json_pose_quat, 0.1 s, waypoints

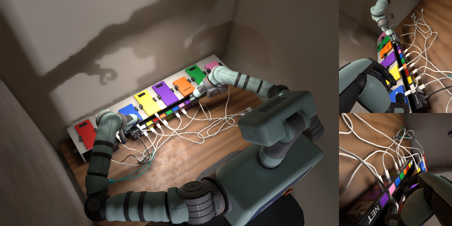R 539 -162 896, 41 8 -91, -13 99 3, 2, tips 13 29 90, 16 49 92, 6 38 53. L 473 228 1042, 9 2 -100, -26 97 0, 9, tips 15 -24 90, 14 -55 92, 5 -36 62. Base. Camera -86 446 2074, 44 -32 -84, -56 -83 2
{"right": {"position": [0.539, -0.162, 0.896], "rotation": [0.211, -0.063, 0.975, 0.028], "gripper": 0.002, "thumb": [0.013, 0.029, 0.090], "index": [0.016, 0.049, 0.092], "middle": [0.006, 0.038, 0.053]}, "left": {"position": [0.473, 0.228, 1.042], "rotation": [0.044, -0.129, 0.991, 0.004], "gripper": 0.009, "thumb": [0.015, -0.024, 0.090], "index": [0.014, -0.055, 0.092], "middle": [0.005, -0.036, 0.062]}, "base": [0.000, 0.000, 0.000]}

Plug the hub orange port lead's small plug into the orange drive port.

{"right": {"position": [0.543, -0.160, 0.896], "rotation": [0.210, -0.061, 0.975, 0.028], "gripper": 0.000, "thumb": [0.014, 0.035, 0.087], "index": [0.016, 0.043, 0.088], "middle": [0.006, 0.038, 0.052]}, "left": {"rotation": [0.043, -0.127, 0.991, 0.006], "gripper": 0.010, "thumb": [0.015, -0.023, 0.091], "middle": [0.005, -0.036, 0.063]}}
